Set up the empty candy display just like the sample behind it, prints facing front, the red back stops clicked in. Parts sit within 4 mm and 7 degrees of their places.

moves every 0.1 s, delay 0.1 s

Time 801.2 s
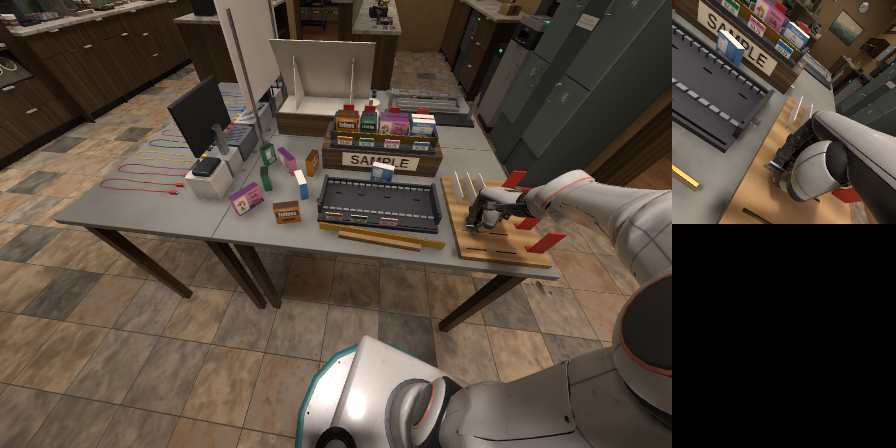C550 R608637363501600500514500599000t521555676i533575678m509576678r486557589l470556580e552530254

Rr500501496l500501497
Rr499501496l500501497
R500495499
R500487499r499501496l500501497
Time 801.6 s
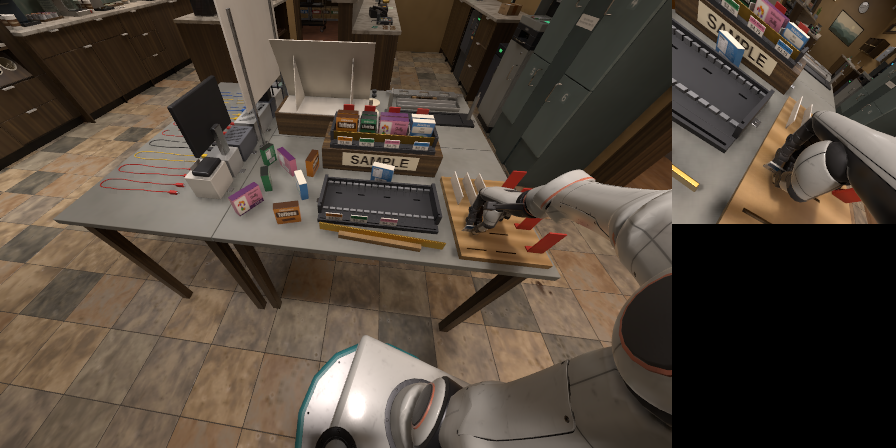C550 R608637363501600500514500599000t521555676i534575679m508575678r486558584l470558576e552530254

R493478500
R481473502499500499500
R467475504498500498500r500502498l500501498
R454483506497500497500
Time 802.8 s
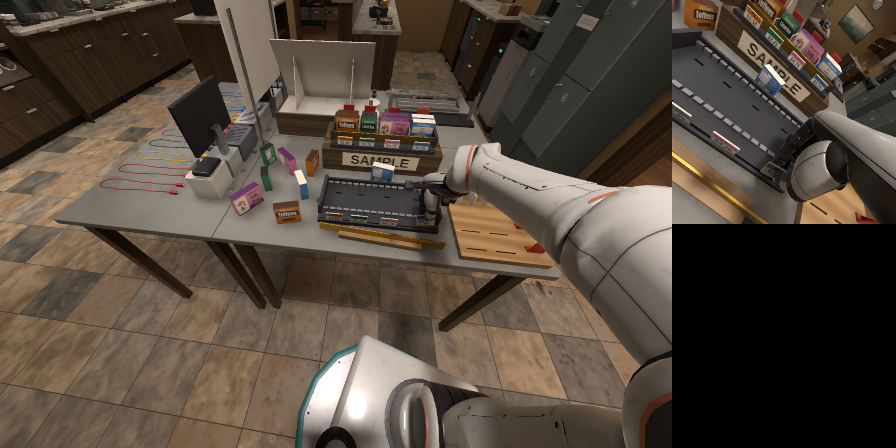C550 R568631369509599493515506599000t521555676i534574678m508576678r486560580l469559572e545529245

hold
hold
hold
R501499499502501501500
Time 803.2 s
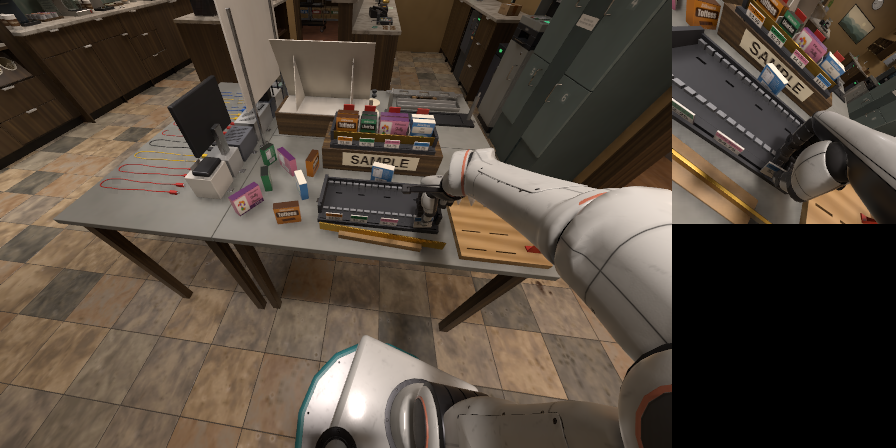C550 R568632369508599493515505599000t521555676i534574678m508576678r486560580l469559572e545529245

R502498498505501502500
R502497497507502502500
R502497497507502502500
R502498498506501502500
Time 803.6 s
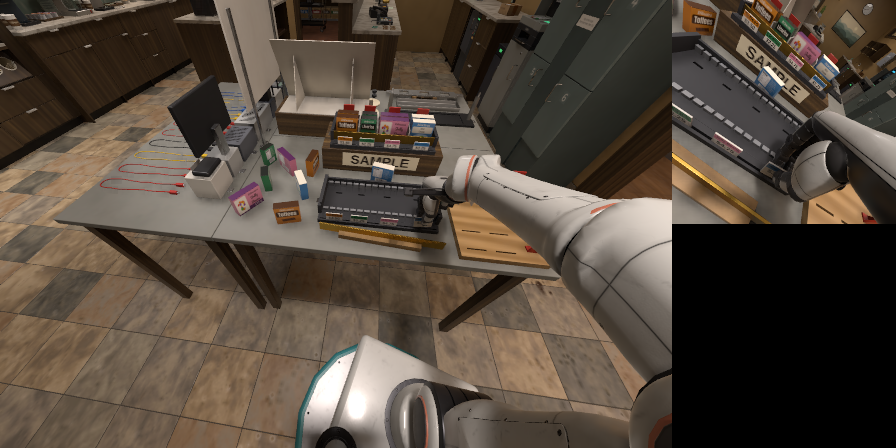C550 R568632368506600501517498599000t521555676i534574678m508576678r486560580l469559572e544530240

R502499498505501502500
hold
hold
hold
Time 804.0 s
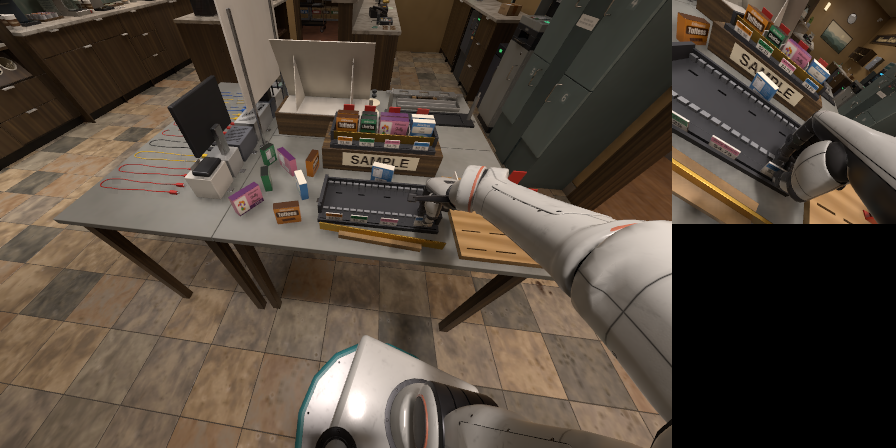C550 R568632368504600506518493598000t521555676i534574678m508576678r486560580l469559572e544530238

R500500500500500499500
R499502500
R499504500501499499500
R500505499
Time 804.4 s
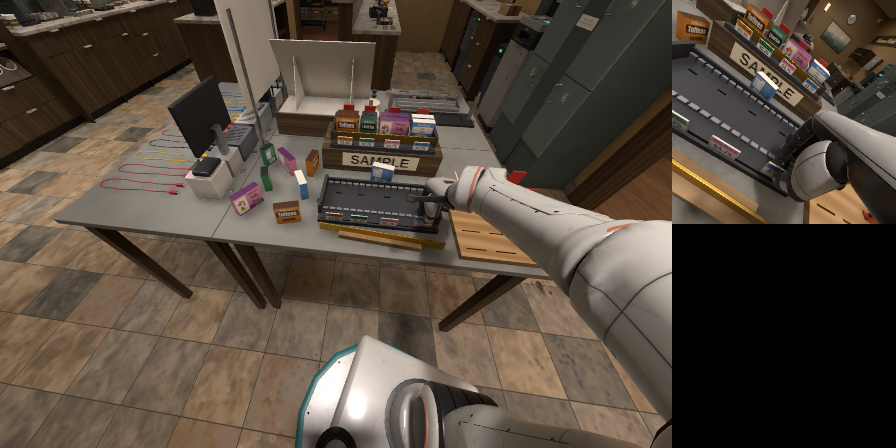C550 R568632369505600506518493598000t521555676i534574678m508576678r486560580l469559572e544530239

R500505499
R500504499
R501504499500500502500
R502504499500500504500
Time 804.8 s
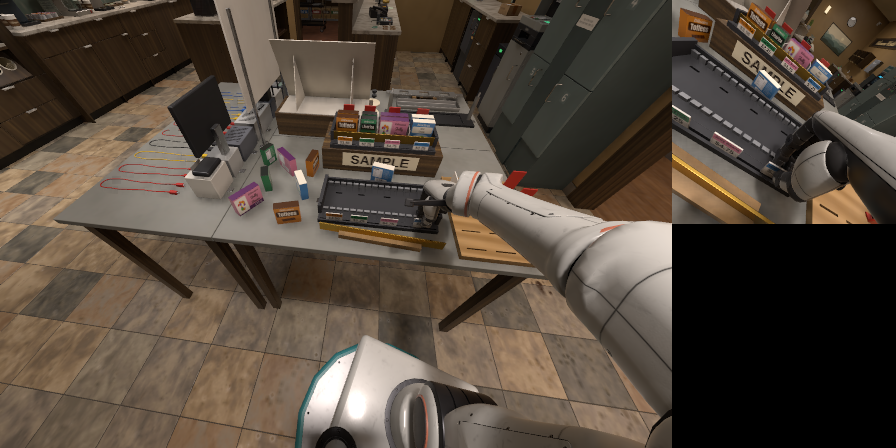C550 R568634368505600507517492598000t521555676i534574678m508576678r486560580l469559572e544530239

R502504499500500505500
R502503499501500506500
R502503500
R502503500501500502500
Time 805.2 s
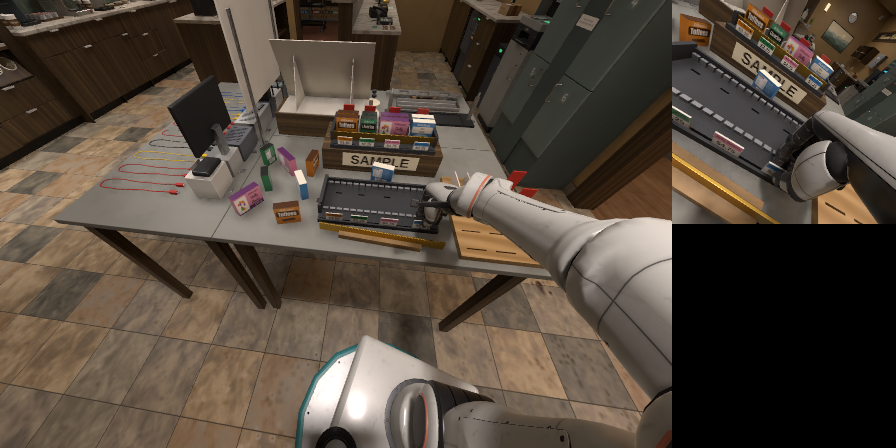C550 R568636368497600507517493598000t521555676i534574678m508576678r486560580l469559572e544529241

R500502499
hold
hold
hold
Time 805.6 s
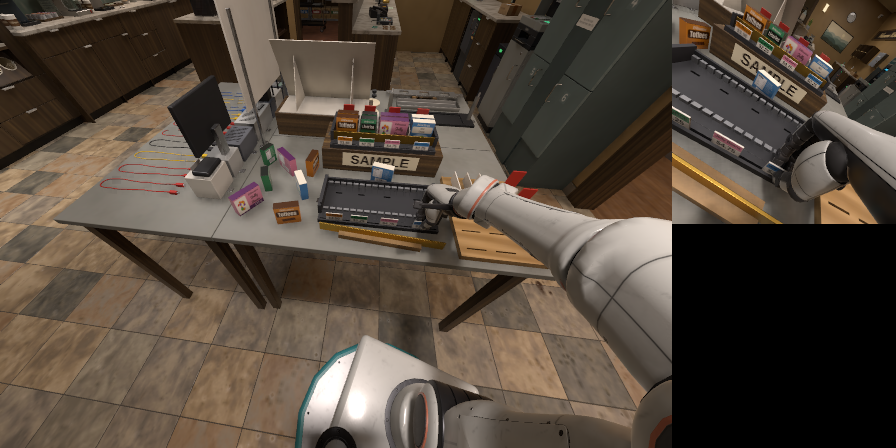C550 R568637368497600508517493598000t521555676i534574678m508576678r486560580l469559572e544529242

Rt500506499i499497499m500497499
Rt501500500i500499500m500499500
Rt500499500i500501500m500501500
Rt500498500i500502500m500502500
Ri500503500m500503500
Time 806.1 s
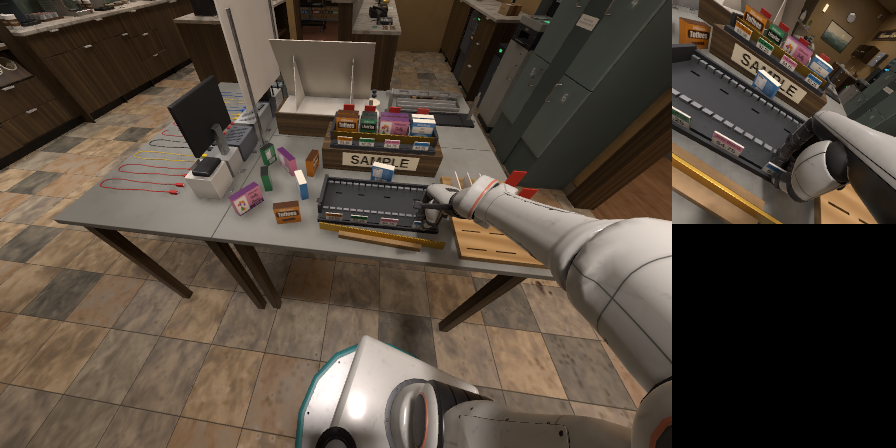C550 R568637368497600508517493598002t521553677i534576679m508577678r486560580l469559572e544529242

Rt500498500i500503500m500503500
Rt500496500i500508500m500505500r500500504l501498504
Rt500497500m500505500r500498505
Ri500505500r500496506l501497508
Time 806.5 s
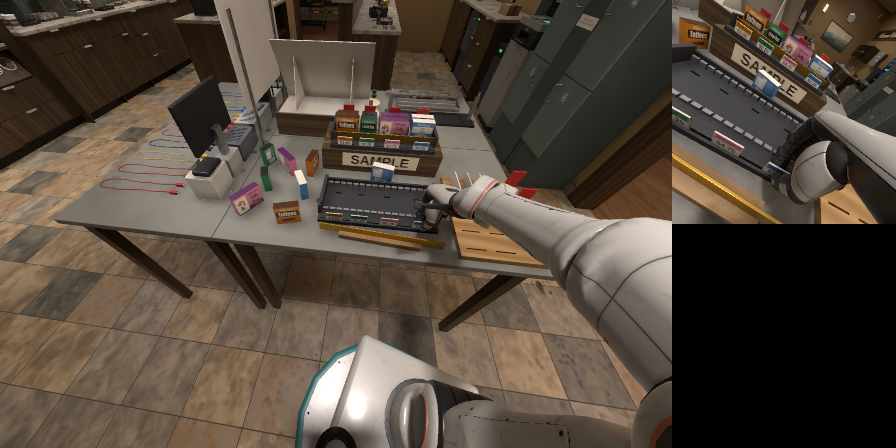C550 R568637368497600508517493598012t521549677i534583678m508582678r486559583l469558575e544530242

Rr500498508l500499505
Rl500499504
Rr500501505l501500502
Rr500500503l501500502
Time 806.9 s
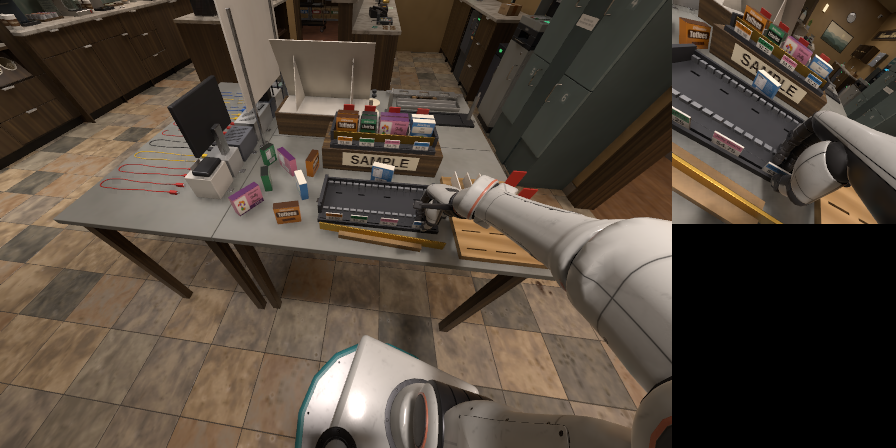C550 R568637368497600508517493598014t521549677i534584678m508584678r486557591l469556581e544530242

Rr500500503l501500502
Rl500500503
R501496500t500498500i499502500m500502500
R500489500
R495481498499501500500
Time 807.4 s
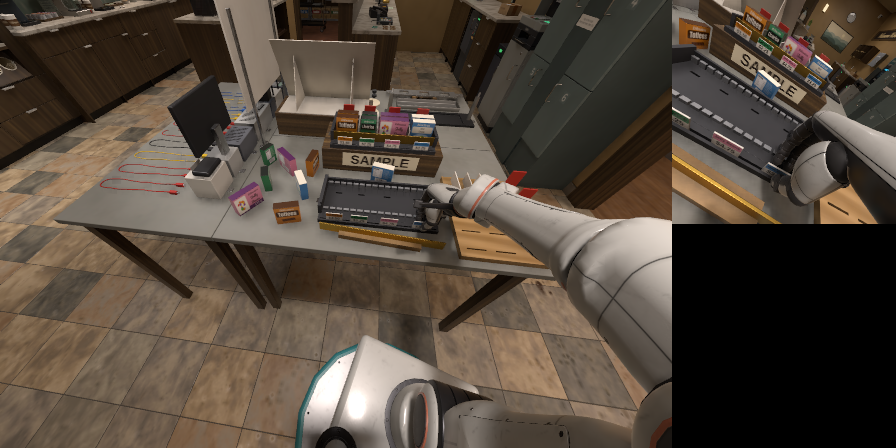C550 R568635368497600508517493598016t521548677i533585678m508585678r486557594l469556584e544530241

R485477496
R472479492498501499500
R460487489497501498500
R453493488497501498500
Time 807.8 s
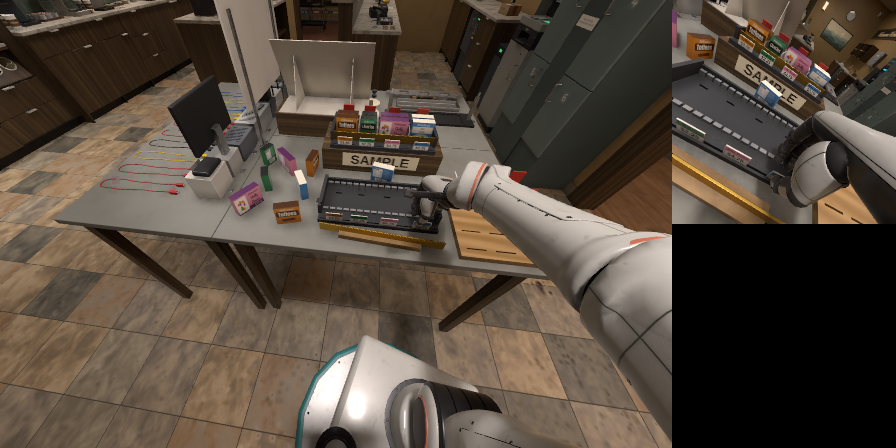C550 R557627365498600506519495598017t521547677i533586679m508586678r486557594l469556584e544530232

R451497488496501499500
R455500488496501500500
R461503490497501500500
R469506492498500500500
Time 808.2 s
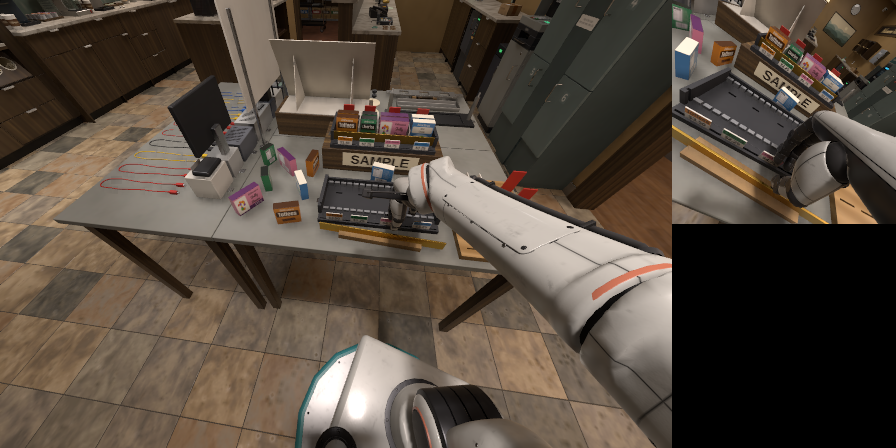C550 R538627360501600502522498598017t521547677i533586679m508586678r486557594l469556584e547531229

R479508494498500500500
R489508496
R496504498
hold
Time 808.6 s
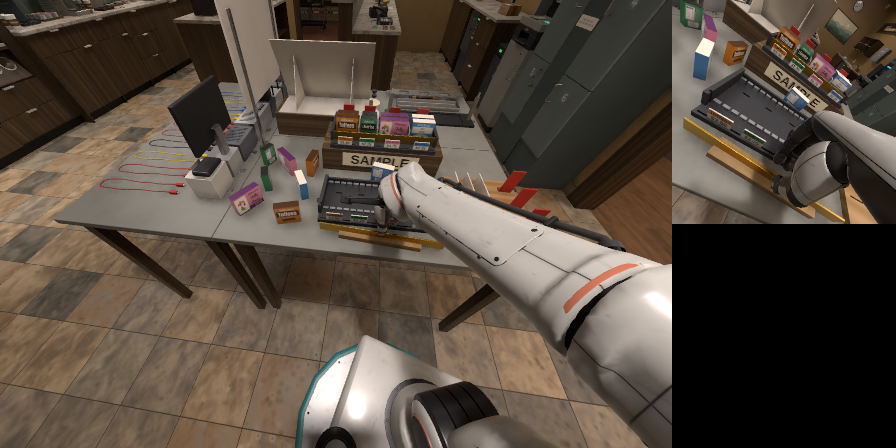C550 R532630359501600500522500598017t521547677i533586679m508586678r486557594l469556584e548531230

hold
hold
R501504499500500501500
R501509498
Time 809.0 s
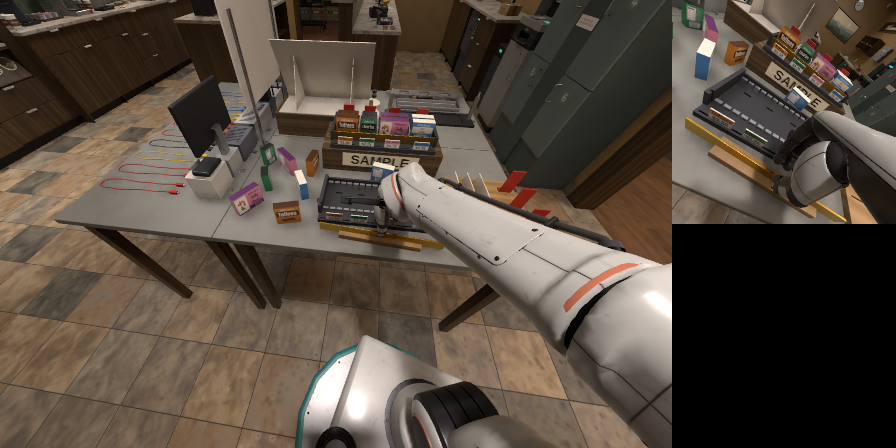C550 R532630359500600500522500598017t521547677i533586679m508586678r486557594l469556584e548531230

R501514498
R501515499
R501513500
R501509499
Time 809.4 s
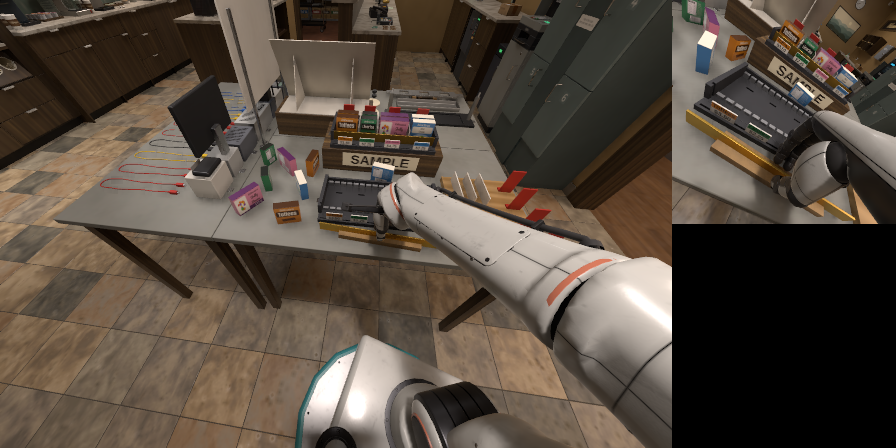C550 R532637358500600500522500598017t521547677i533586679m508586678r486557594l469556584e548530233

hold
hold
R500500500
hold
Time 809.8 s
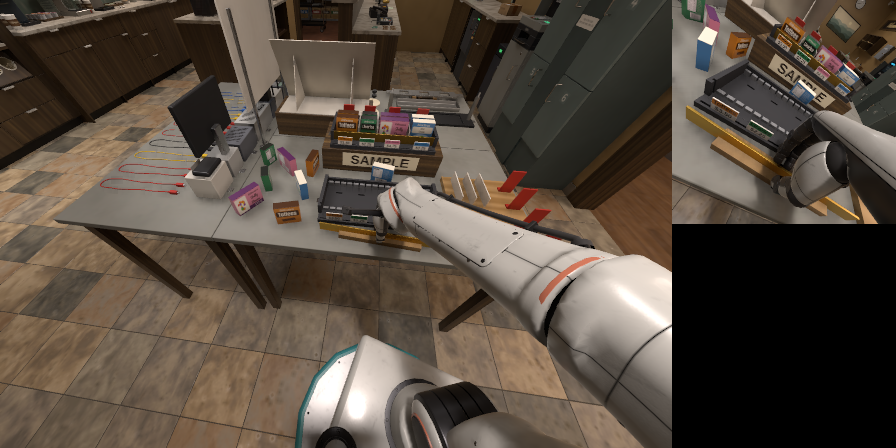C550 R532638358500600500522500598017t521547677i533586678m508586678r486557594l469556584e548530233

Rt501503500i500496500m500497500
Rt501506500i501494500m500495500
Ri500494500m500494500
Rt500505500i500493500m500494500
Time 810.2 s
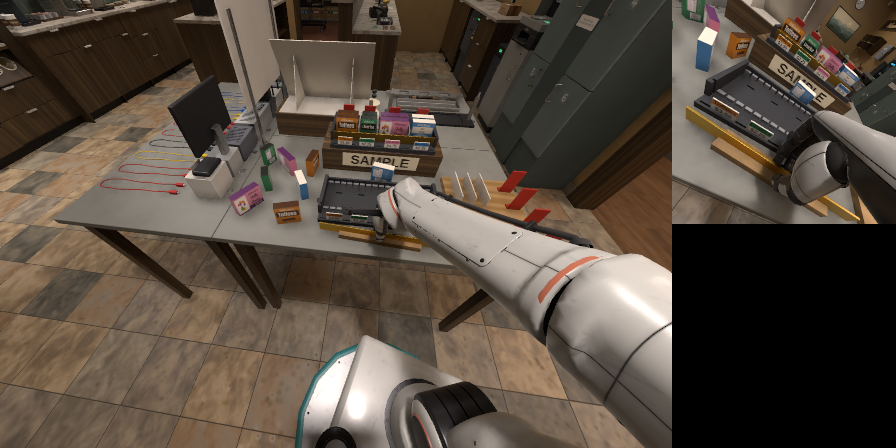C550 R532638358500600500522500598008t522552677i534581679m508581678r486557594l469556584e548530233

Rt500504500i500493500m500494500
Rt500504500i500494499m500494499
R501500499t500504498m500498498
Rt501512496i498494497m500496497r500500497l501500497
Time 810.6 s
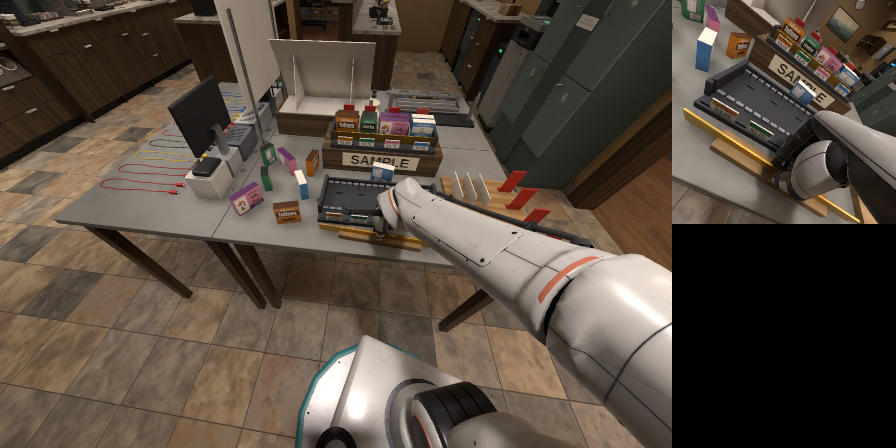C550 R532638358500600500522500598002t522553677i534576679m509577679r486557594l469556584e548530233

Rt502519493i497491496m500493496r500500496
Rt502520493i497490496m500491496r500500496l501501496
Ri498489496r500500496l501501496
Rr500500496
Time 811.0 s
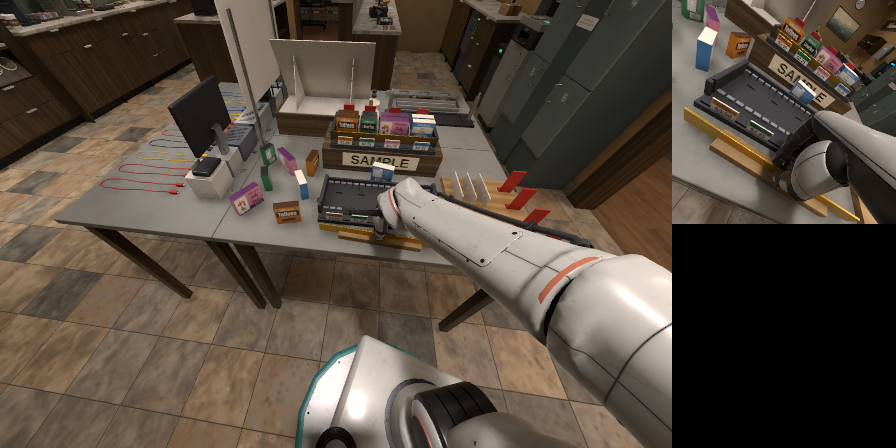C550 R532638358500600500522500598000t522556676i534576678m510577678r486557589l470557580e548530233

Rr500500496l501501497
Rr500501496l500501497
hold
R500498500r499501496l500501497
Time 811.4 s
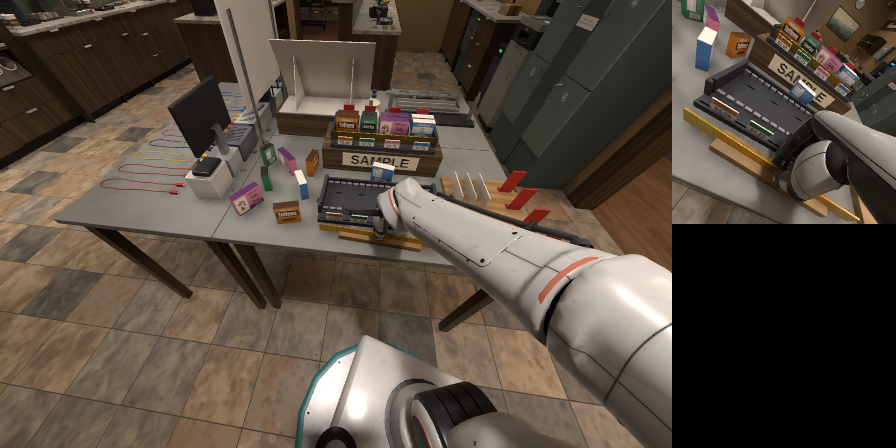C550 R532638358500600500522500598000t522556676i534576678m510577678r486558584l470558576e548530233

R500492500
R500483500r500501497l500501497
R501470503
R501463510499499500500r500502498
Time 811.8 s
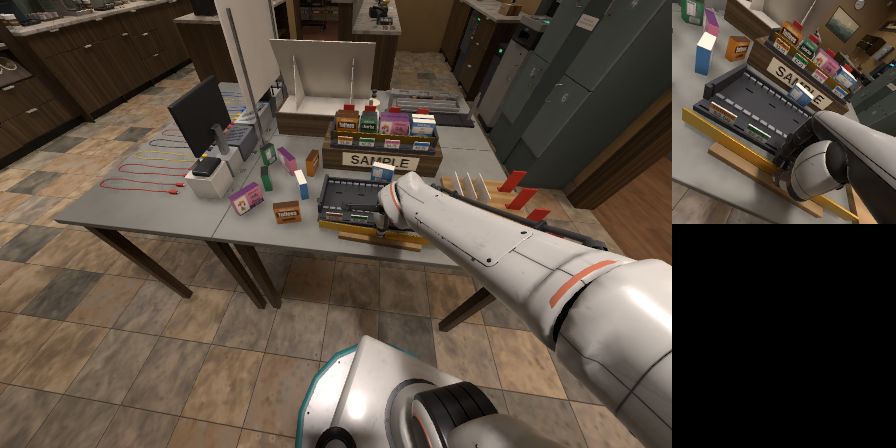C550 R532631359500600500522500598000t522556676i534576678m510577678r486559581l469559573e548531230

R502466525498497500500
R503474538497496499500
R503485543497496498500m498490495r499502499
R503495539498496498500
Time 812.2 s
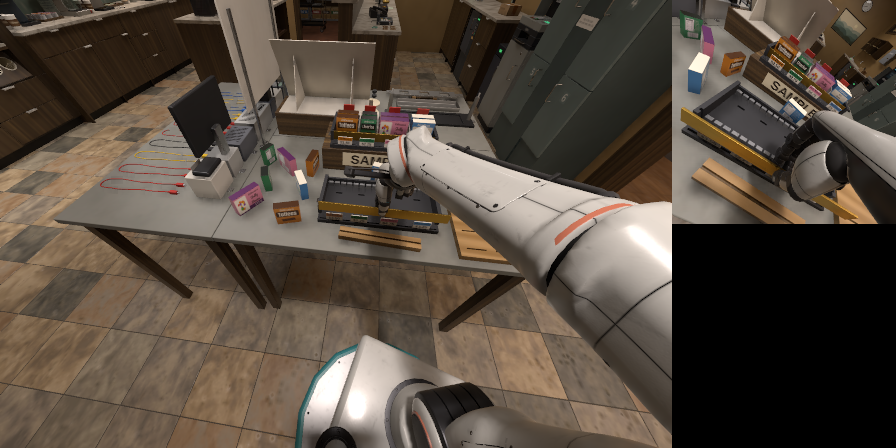C550 R533619373502600496517503599000t522556676i534576678m509577678r486560580l469559572e546529243

R503503528499497499500
R502506517
R501505507501499500500
hold
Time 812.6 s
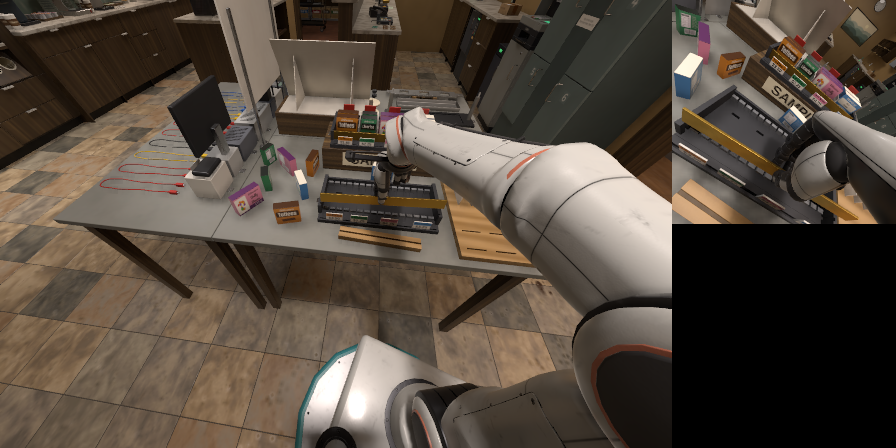C550 R534621382503600494514506599000t522556676i534576678m508577678r485561579l469559572e544530253

hold
R501499499501501500500
R501499499
hold
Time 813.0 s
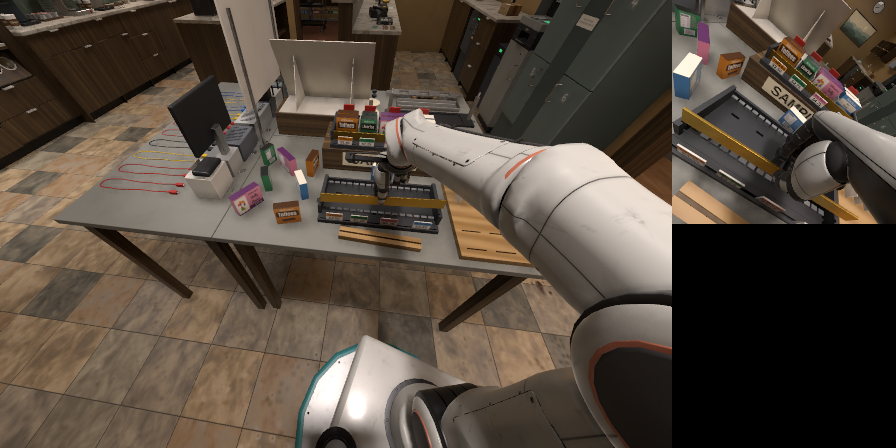C550 R534621382503600495514505599000t522556676i534576678m508577678r485561579l469559572e544530252

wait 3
R501499499
hold
hold
R501499498501500499500
R500499497502500499500
R499500497504501499500
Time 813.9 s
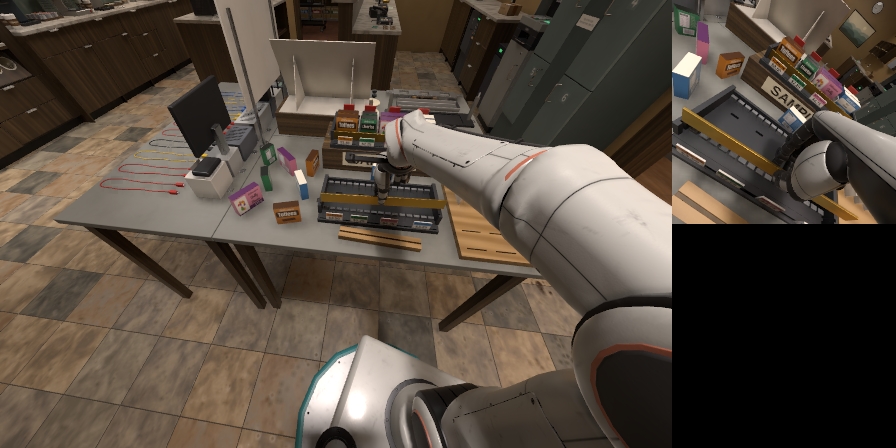C550 R534622381504600496514504599000t522556676i534576678m508577678r485561579l469559572e545530251

R500500497504501498500t503519494
R500502497503501498500
R500503498
R501504499
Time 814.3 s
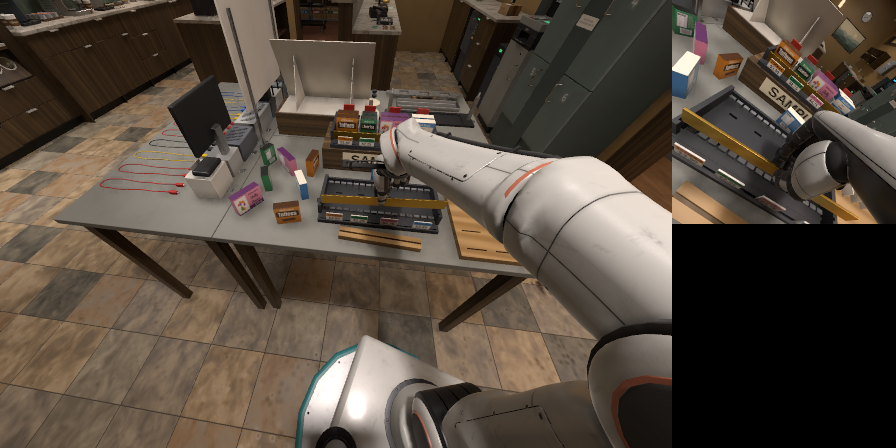C550 R534622381506600501516498599000t522556676i534576678m508577678r485561579l469559572e545530249

R501504499
R501504499
R500504499
R499504499
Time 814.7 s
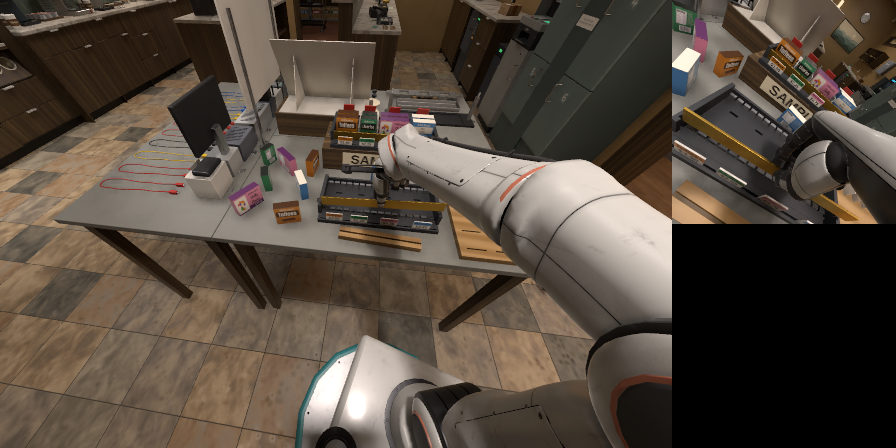C550 R534625381506600501516498599000t522556676i534576678m508577678r485561579l469559572e545530250

R498504500
R498503500
R500503499500500501500i497488495m500491495
R501504499501500502500
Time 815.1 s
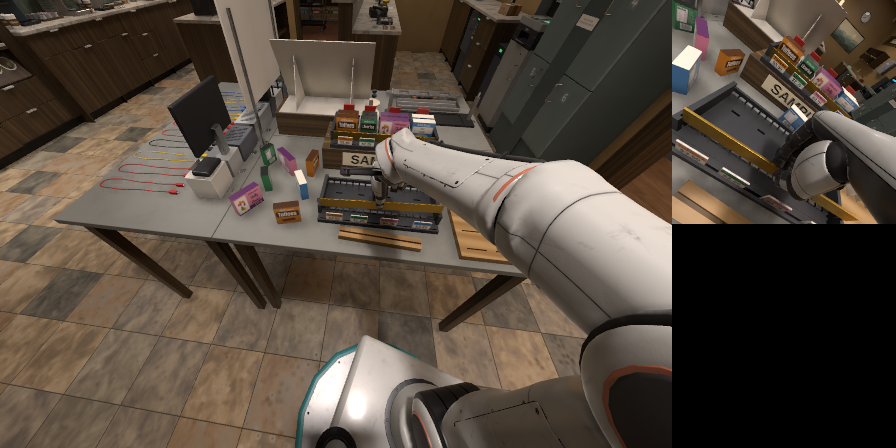C550 R533627381506600500516499599000t522556676i534576678m508577678r485561579l469559572e544530251

R502504499501500503500
R501504499
R501503499500500501500
R501504499
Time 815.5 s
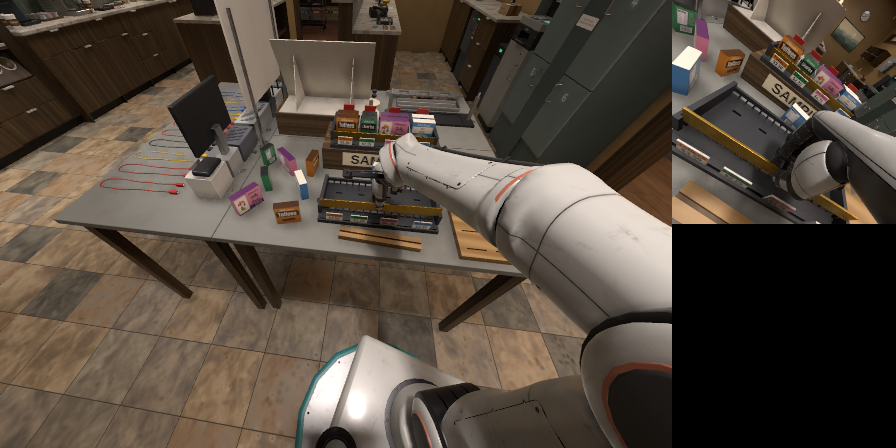C550 R533629381503600501516498599000t522556676i535576678m509577678r485561579l469559572e545530251

R501504499
R501504499500500501500
R501504499
R501504499
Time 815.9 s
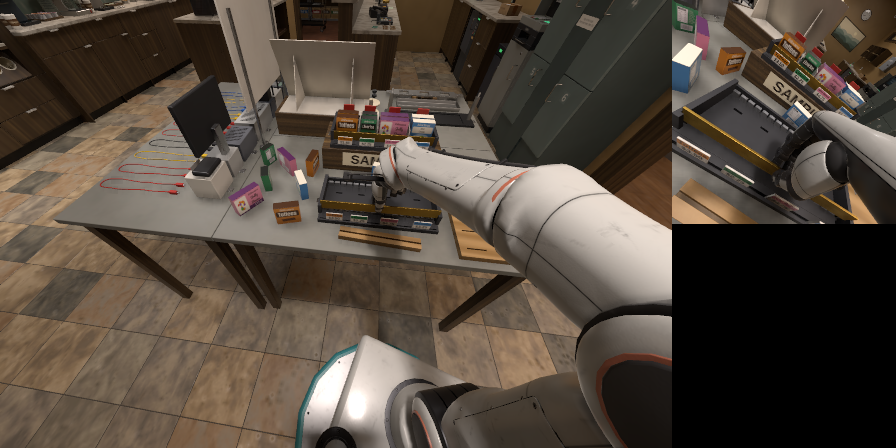C550 R533631381502600501516499599000t522556676i535576678m509577678r485561579l469559572e544530252

R501504499501500501500
R501504499
R501503499
R500503499t504519493m499491496
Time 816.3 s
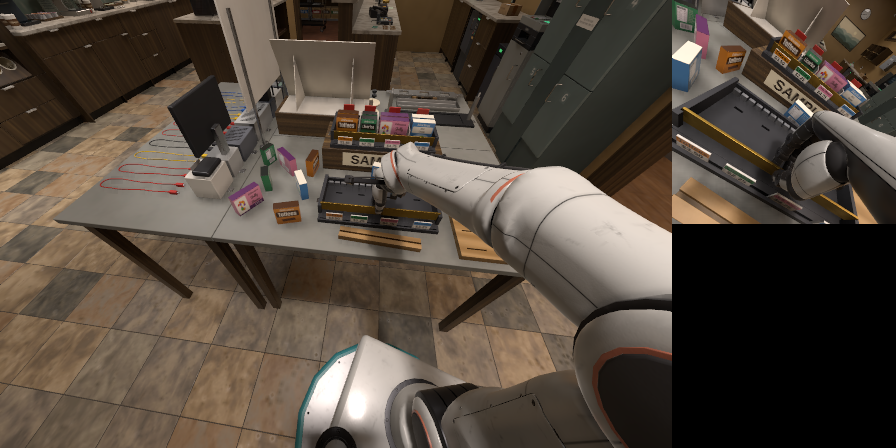C550 R533633381501600501516498599000t522556676i535576678m509577678r485561579l469559572e544530252

R500503499
R501503499
R501503499
R501502499
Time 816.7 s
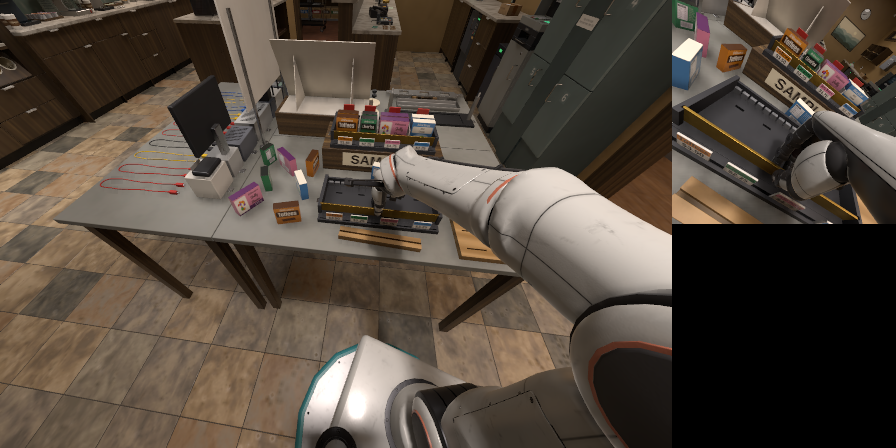C550 R533635381501600502516498599000t522556676i535576678m509577678r485561579l469559572e544530253

hold
hold
Rt503514495i497491497m499493497
Rt501505499i499497499m500497499
Rt500499500i500501500m500501500
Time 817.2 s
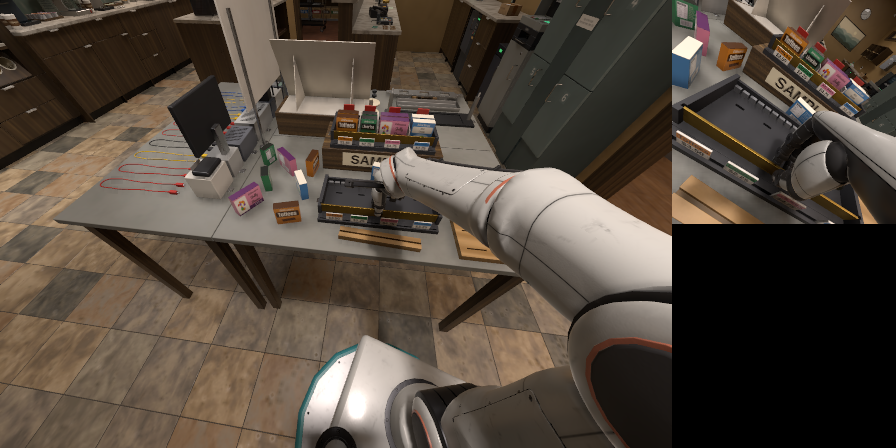C550 R533635381501600502516498599000t522556676i534577679m509578678r485561579l469559572e544530253

Rt500499500m500501500
Rt500499500i500502500m500502500
Rt500498500i500502500m500502500
R500500499t500495500i500508500m500505500r500499502l500499502
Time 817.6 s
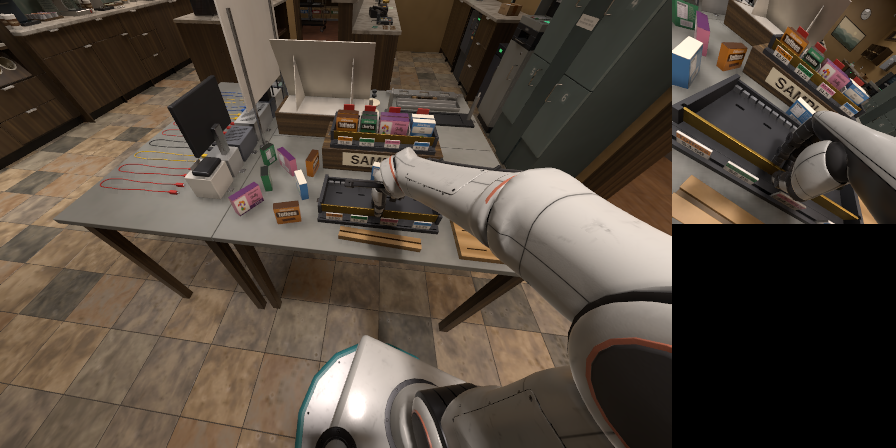C550 R533635381501600502516498599004t522554677i535579679m509580679r485561579l469559572e544530253

Rt500494500i500506500m500505500r500500505
Rt500496500r500498505l501497507
R501499499i499501500r500497509l501499504
Rm500500499l501498507
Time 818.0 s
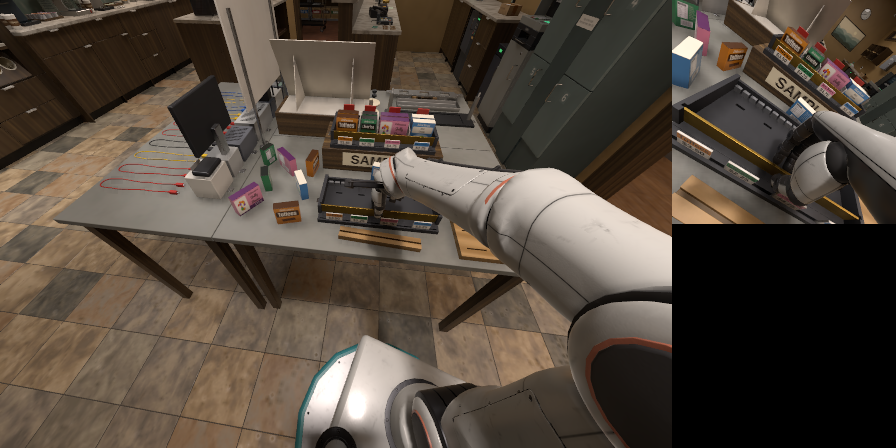C550 R533636381501600502516498599015t522548677i535585679m509585679r486560585l469557577e544530253

Rr500501505l501499506
Rr500500503
Rr500500503
Rr500499502l500500501
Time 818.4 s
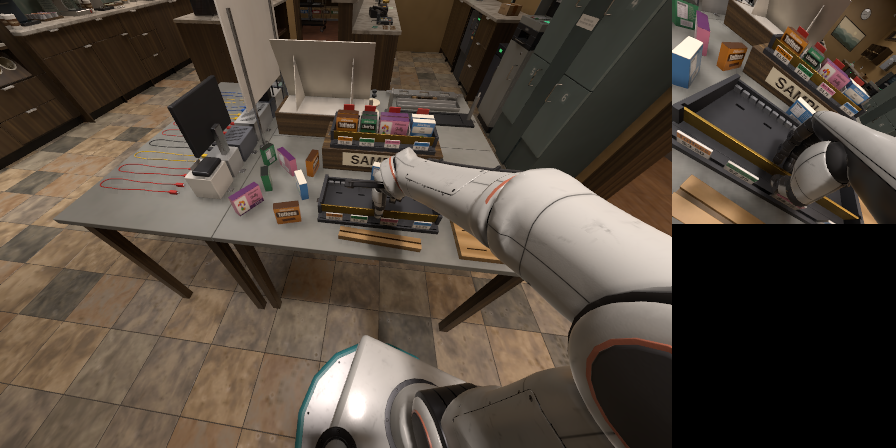C550 R533635381501600502516498599015t522548677i534585679m509584678r486558593l470556584e544530253

R501498499
R500490499
R502481500t499500500
R512472503500505500500
R525468507500511500500
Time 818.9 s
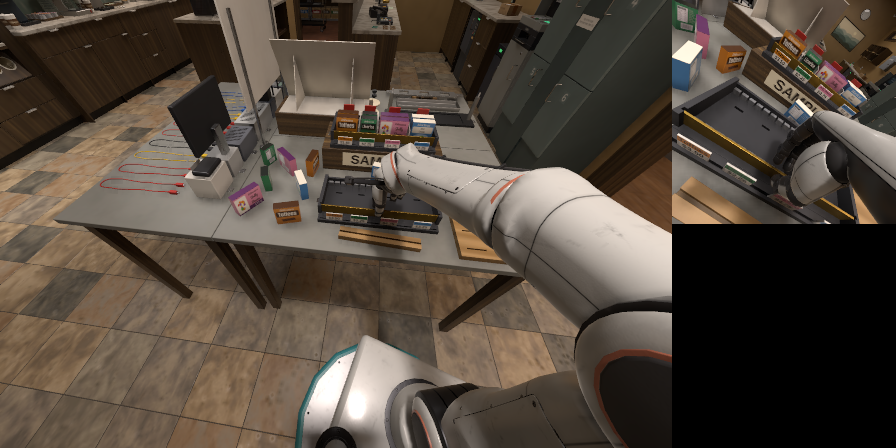C550 R534630381501600502517498599015t522548677i534585679m509584678r486558593l469556584e545530251

R542474511499519501500
R555484515499525500500
R562493517499527499500
R564497517500528499500
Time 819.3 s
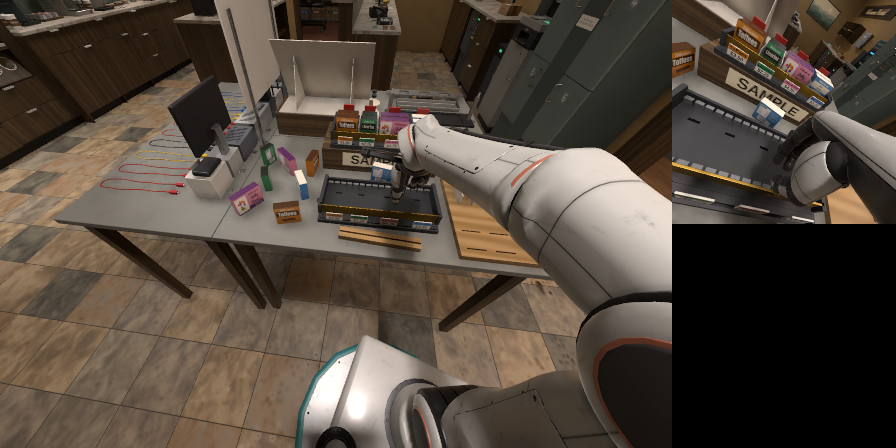C550 R553621386500600501545499589015t521548677i534585679m509584678r486558593l469556584e545530256

R563500517500528499500
R563501517500528498500
R564501517500528498500
R564500517500528498500
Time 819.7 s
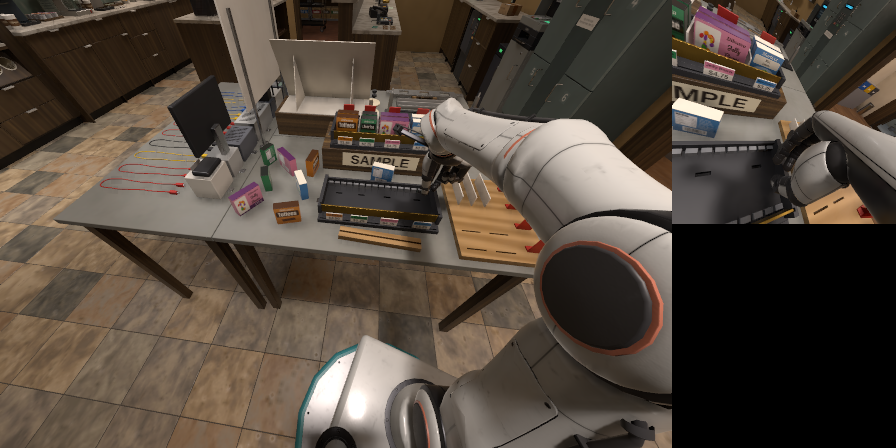C550 R580621394499600500578501563015t521548677i534585679m509584678r486558593l469556584e548533271

R563500517500528498500
R563501517500529498500
R562502517500528498500
R561503516500527498500
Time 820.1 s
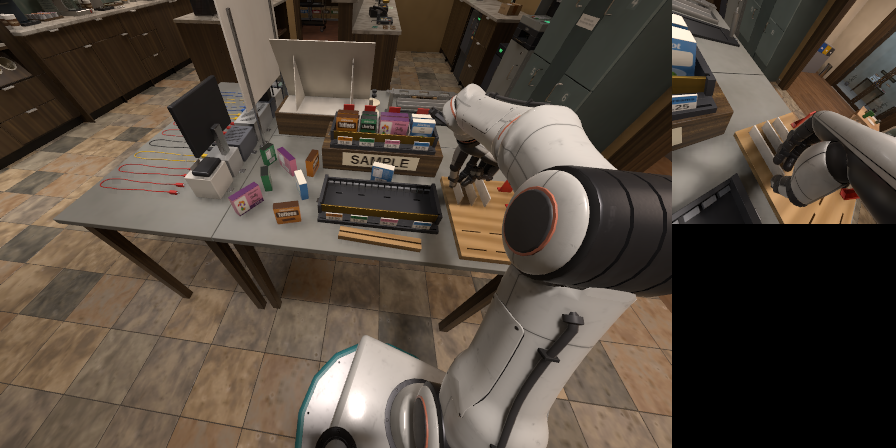C550 R607621401499600500597501525015t521548677i534585679m509584678r486558593l469556584e556543291

R554504514500524499500
R545506512500520499500
R532508508500514498500
R521509505500509498500
